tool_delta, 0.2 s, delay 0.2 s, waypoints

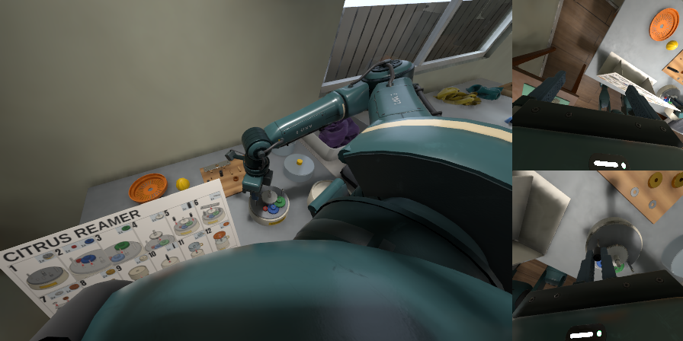R 1 464 315, 0 100 0, 29 0 96, 13. L -552 137 65, 0 100 0, 74 0 67, 110. Base. Head -42 48. Camera 1389, 0 74 67, 100 0 0

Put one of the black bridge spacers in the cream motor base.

R499501505500501500487 L500500500 B499500500 E503498
